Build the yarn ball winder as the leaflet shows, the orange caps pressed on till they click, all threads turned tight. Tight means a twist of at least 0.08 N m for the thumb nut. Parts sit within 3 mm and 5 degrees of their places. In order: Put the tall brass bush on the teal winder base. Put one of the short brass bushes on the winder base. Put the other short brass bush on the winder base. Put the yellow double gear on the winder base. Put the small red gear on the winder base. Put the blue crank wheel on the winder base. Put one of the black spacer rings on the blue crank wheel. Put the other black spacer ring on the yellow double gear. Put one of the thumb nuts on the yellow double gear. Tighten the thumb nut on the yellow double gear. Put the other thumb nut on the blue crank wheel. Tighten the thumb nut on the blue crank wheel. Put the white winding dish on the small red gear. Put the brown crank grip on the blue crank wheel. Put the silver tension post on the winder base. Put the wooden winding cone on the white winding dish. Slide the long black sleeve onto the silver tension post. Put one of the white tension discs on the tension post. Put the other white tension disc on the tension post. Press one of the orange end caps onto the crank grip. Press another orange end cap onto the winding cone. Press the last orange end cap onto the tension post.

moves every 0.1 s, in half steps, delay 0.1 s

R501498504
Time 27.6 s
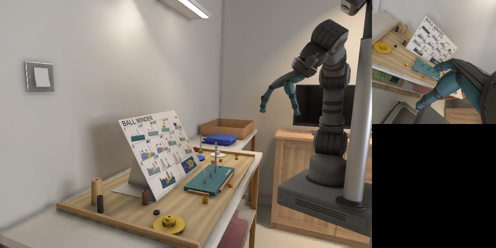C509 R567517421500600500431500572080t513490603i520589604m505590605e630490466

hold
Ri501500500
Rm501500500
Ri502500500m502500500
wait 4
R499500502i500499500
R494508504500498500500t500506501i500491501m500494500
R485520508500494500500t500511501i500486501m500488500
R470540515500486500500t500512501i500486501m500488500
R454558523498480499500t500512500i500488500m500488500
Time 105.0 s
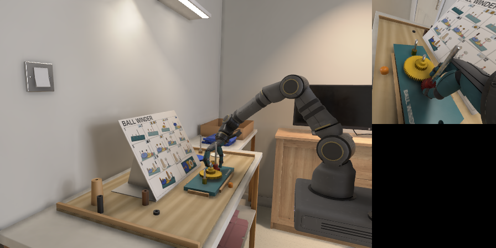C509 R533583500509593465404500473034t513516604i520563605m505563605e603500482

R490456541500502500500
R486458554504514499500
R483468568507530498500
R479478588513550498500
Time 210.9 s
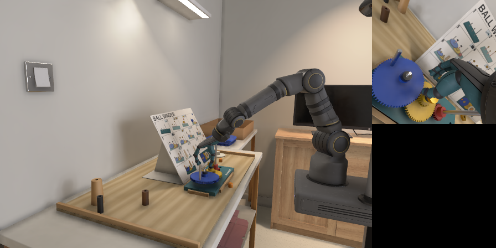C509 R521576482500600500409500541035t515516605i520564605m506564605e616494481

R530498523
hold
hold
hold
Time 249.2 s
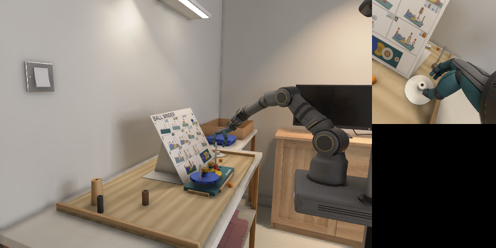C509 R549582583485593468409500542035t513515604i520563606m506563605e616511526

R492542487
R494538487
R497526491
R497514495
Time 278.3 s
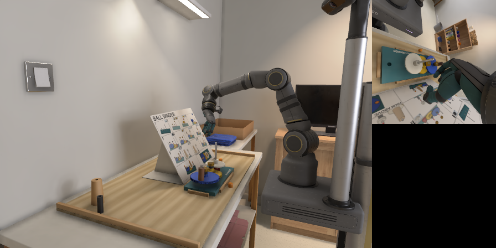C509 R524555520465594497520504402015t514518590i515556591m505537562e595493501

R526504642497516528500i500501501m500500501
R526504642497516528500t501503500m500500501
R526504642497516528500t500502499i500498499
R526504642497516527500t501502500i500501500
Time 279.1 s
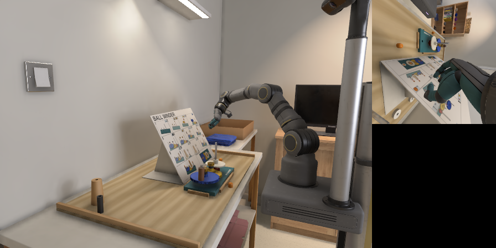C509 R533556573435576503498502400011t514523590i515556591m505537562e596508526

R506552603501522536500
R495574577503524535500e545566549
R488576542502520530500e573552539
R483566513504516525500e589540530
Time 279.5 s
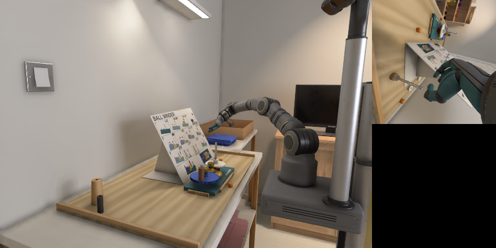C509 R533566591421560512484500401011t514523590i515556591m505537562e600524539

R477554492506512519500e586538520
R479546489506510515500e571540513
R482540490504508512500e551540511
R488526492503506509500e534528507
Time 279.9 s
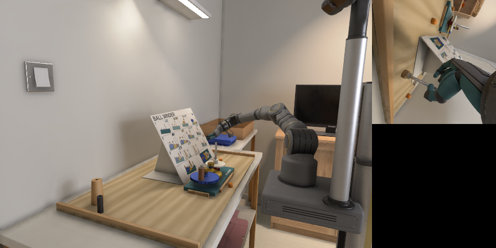C509 R530576592416550520477500403011t514523590i515556591m505537562e615533544

R493514496
hold
hold
hold
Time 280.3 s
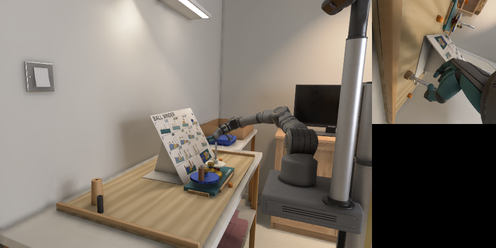C509 R529579591414547522475500403011t514523590i515556591m505537562e619536545

hold
hold
R499500497
hold
R499500497
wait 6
R489500501
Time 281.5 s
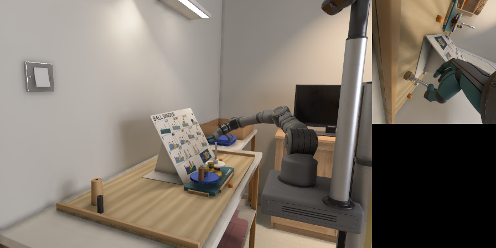C509 R529579591414547522475500403011t514523590i515556591m505537562e619536545

R478502501
R470502502
R468502506
R470500507
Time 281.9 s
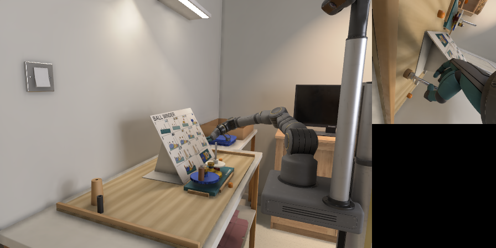C509 R525579591414547522475500403011t514523590i515556591m505537562e616537545

R475500506
R482500503
hold
hold
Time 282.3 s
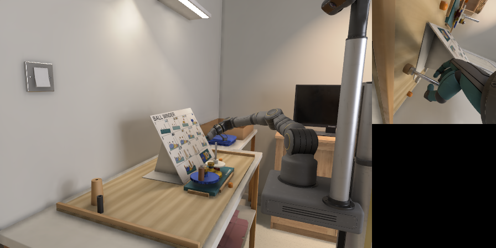C509 R521579592414547522475500403011t514523590i515556591m505537562e611539546

hold
Rt500502500i500497500
Rt500505500i500495500
hold
Ri500495500
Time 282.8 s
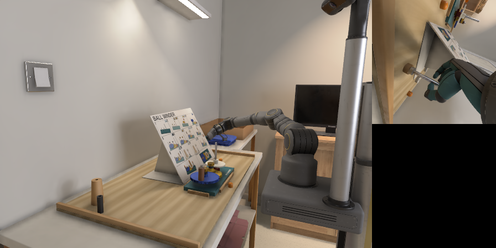C509 R521579592414547522475500403007t514525590i515553592m505537562e611539546

Ri500495500
Rt500501500i500495500
Rt500501500i500495500
Rt500503500i500495500
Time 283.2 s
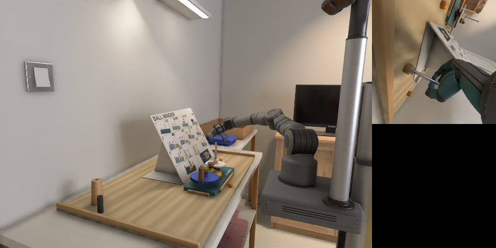C509 R521579592414547522475500403002t514528590i515548592m505537562e611539546

Rt500504500i501495499
Rt500501499i500498498
Rt501503498i501497497m500500498
Rm500500497
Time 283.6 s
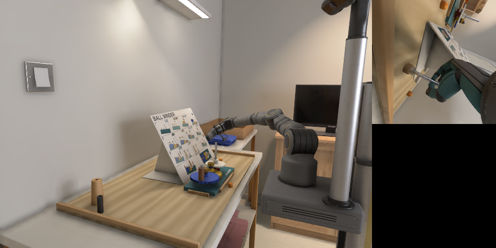C509 R521579592414547522475500403000t514529591i516546592m505537562e611539546

Rt501504498i501496498
Rm500500497
Ri500496499
Rm500500497
hold
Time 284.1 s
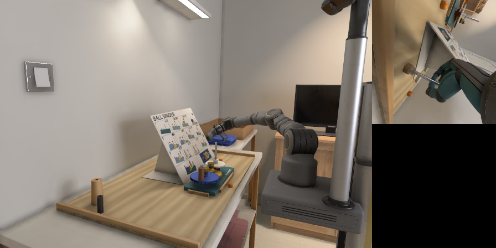C509 R521579592414547522475500403000t515529590i516545591m505537558e611539546

hold
R500486500m500500498
R502470501
R508446496500512500500
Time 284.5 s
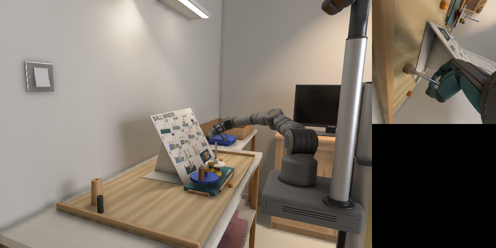C509 R521579592414547522475500403000t515529590i516545592m505537556e611539546

R516432489500526500500
R533428477500548500500e607414458
R546436471498564499500e628420439
R549444466500576500500e624430426
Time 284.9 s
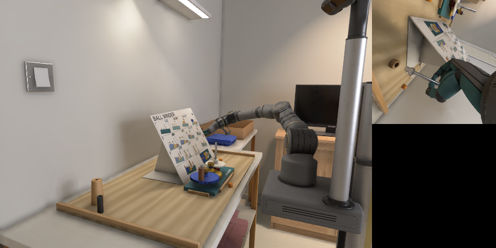C509 R524568591419547535460500408000t515529590i516545592m505537555e622528542

R543448466500582500500e591428417
R535452470500584500500
R530456472500584500500
R529458476500584500500
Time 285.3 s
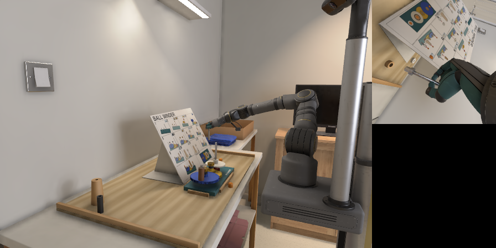C509 R533557586447547571420500440000t515529590i516545592m505537555e640514527

R531458477500586500500e435394385
R530458480500582500500e407400374
R527462484500574500500e395424378
R518474489500556500500e415454408
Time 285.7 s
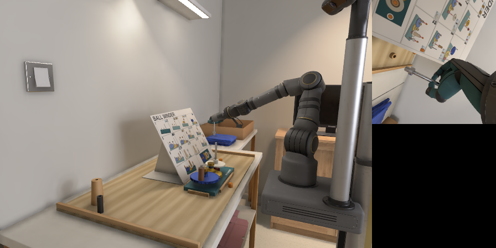C509 R540549583491547588401500490000t515529590i516545592m505537555e631495506

R511482493500538500500e443478445
R505490497500520500500e472492476
Re488496492
R499496502501502498500
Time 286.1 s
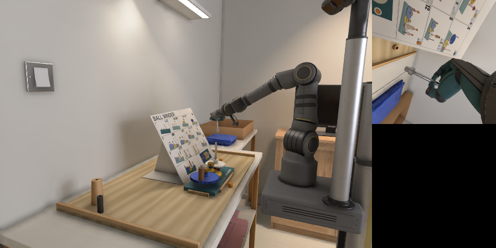C509 R544546581515547587402500518000t515529590i516545592m505537555e620489493

hold
hold
hold
B500505500
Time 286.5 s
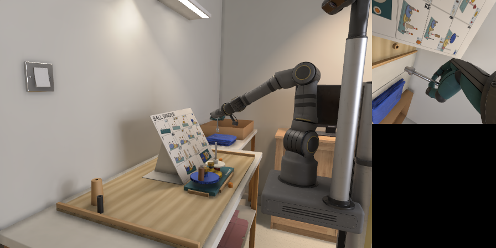C509 R544545581517547587402500519000t515529590i516545592m505537555e619488493

B500516500
B500530500
R496498494 B500542500
B500552499
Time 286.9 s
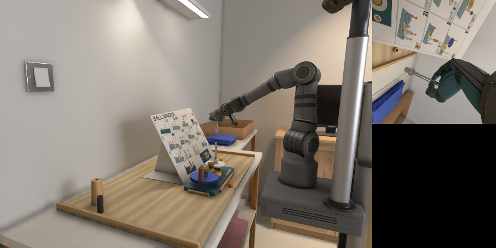C509 R542545576516547587402500519000t515529590i516545592m505537555e616488487

B500559499
B500564500
B499564500
B499562500
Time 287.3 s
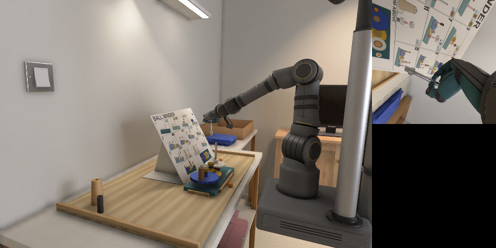C509 R532545554517547587402500519000t515529590i516545592m505537555e606488466

B500556499
B500548499
B500536500
B500523500
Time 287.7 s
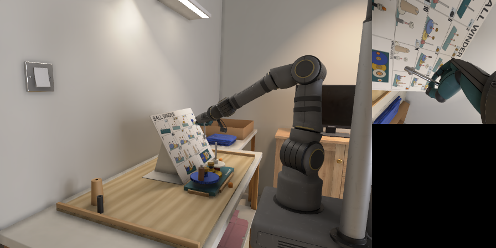C509 R522545531517547587402500519000t515529590i516545592m505537555e596488444

B500510500
hold
hold
hold
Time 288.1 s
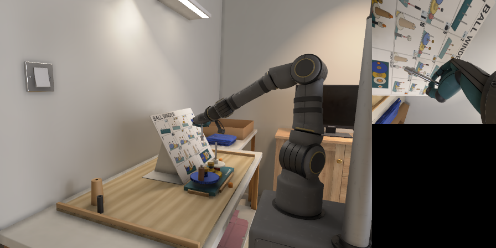C509 R519545526517547587402500519000t515529590i516545592m505537555e594488438

hold
hold
hold
R504504499500492500500
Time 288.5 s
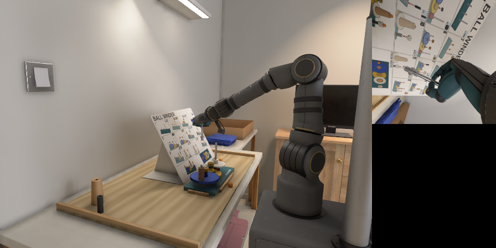C509 R519545526517547587402500519000t515529590i516545592m505537555e594488438

R512508496500482500500
R526516492500466500500
R536524487500450500500
R546534484498434499500
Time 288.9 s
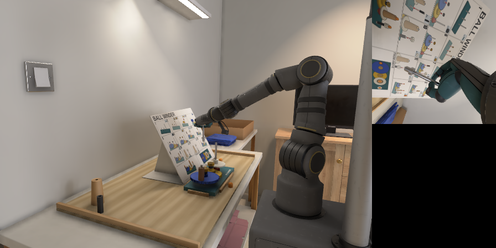C509 R521547526508547588400500509000t515529590i516545592m505537555e602490442

R551540481498422499500
R555542480500416500500
R555542480499416502500e599604533
R552542484499416502500e571602541
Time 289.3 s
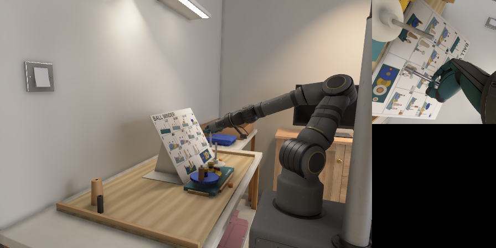C509 R529553522468547582407500463000t515529590i516545592m505537555e628505450

R549546487498420499500e548602552
R539556490499436497500e530590550
R530564493499458497500e520580541
R516558495499478497500e513558525
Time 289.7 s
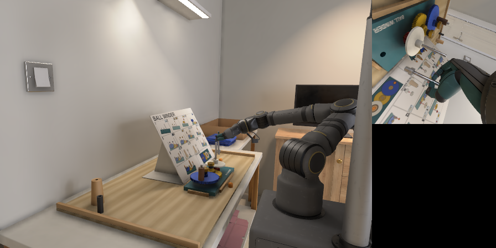C509 R537561518432546557436500423000t515529590i516545592m505537555e639524458

R507544498e508542515
R500526500
hold
hold
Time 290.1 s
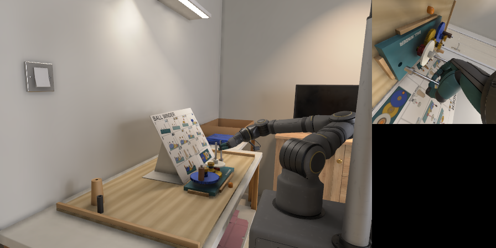C509 R539571517427547550443500418000t515529590i516545592m505537555e641533461

R498498499
hold
hold
hold
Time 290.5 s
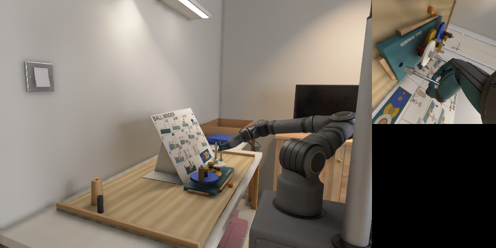C509 R539571517427547550443500418000t515529590i516545592m505537555e641533461

hold
hold
R498506499499500504500
R498512499498500506500
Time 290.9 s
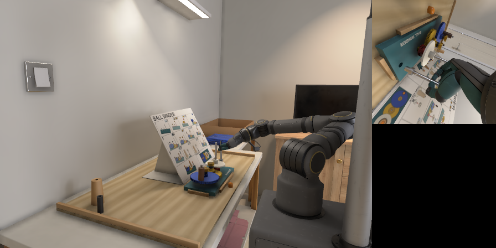C509 R539571517427547550443500418000t515529590i516545592m505537555e641533461

R498514499497500508500
R498514499498500506500e508530503
hold
R498504499499500502500
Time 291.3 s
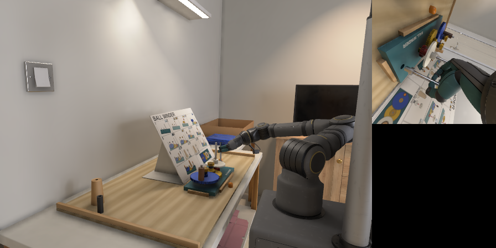C509 R539573517425545549443497418000t515529590i516545592m505537555e642537462

hold
hold
R499500502
hold
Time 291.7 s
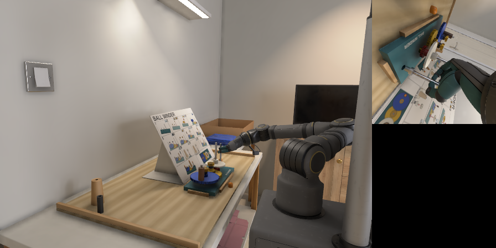C509 R539573517425544549443496418000t515529590i516545592m505537555e642539462

hold
hold
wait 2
R500502500
R500504500
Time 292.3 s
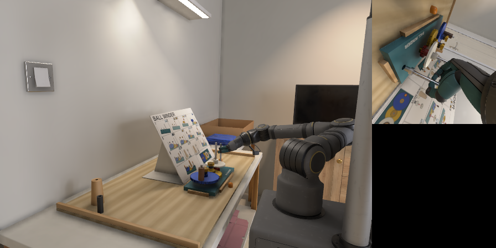C509 R539573517425544549443496418000t515529590i516545592m505537555e642539462

R499506502
R497506501
R497506501
hold
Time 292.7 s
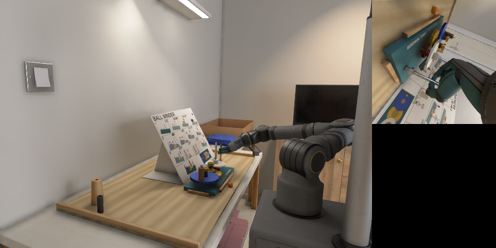C509 R539575517425544549443496418000t515529590i516545592m505537555e642540462

R496504501
hold
R498504499e502512501
R500506500e504518499
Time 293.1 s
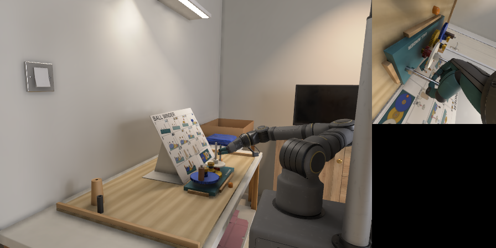C509 R539575517425544549443496418000t515529590i516545592m505537555e642540463

R502506501e504520499
hold
Rt499503499i501496497m500501499
R498500499
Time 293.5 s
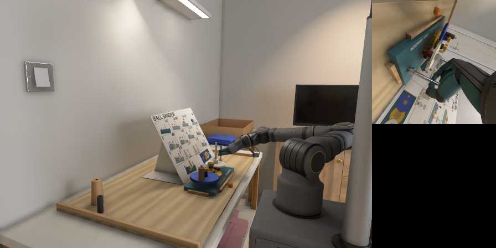C509 R539576517425544549443496418000t515529590i516545592m505537555e643543462

hold
hold
R497504501
R497506501
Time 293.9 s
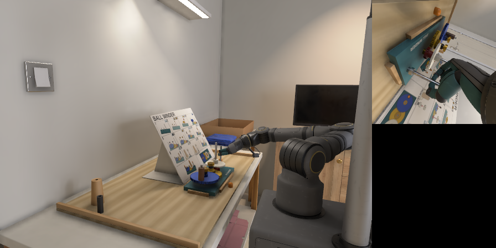C509 R539576517425544549443496418000t514529590i516545591m505538554e643543462

R497508501
R500508500
hold
hold
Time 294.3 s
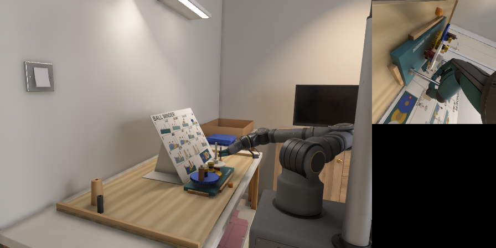C509 R539578517425544549443496418000t514529590i516545591m505538554e643544463

Rt501504498i501497499
hold
hold
Rt500502499i500498499
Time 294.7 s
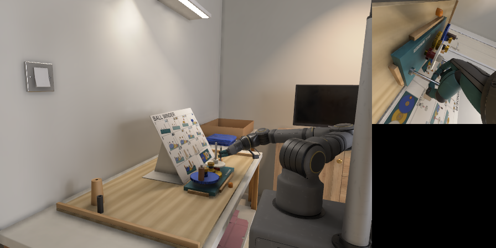C509 R539578517425544549443496418000t514529590i517545592m505538554e643544463

Rt499500500i500500499
Rt500499500i500501500
Rt500498500i500502500
Rt500497500i500502500
Rt500497500i500503500
Rt499492501i498510500m500499503
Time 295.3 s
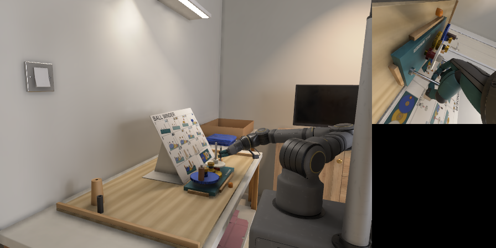C509 R539578517425544549443496418003t514527590i516547592m505538554e643544463

Rt499488501i497515500m500499506
Rt499485502i497518500m500499506
Rt499489500i498514500m500500505
Rt499494499m500500503
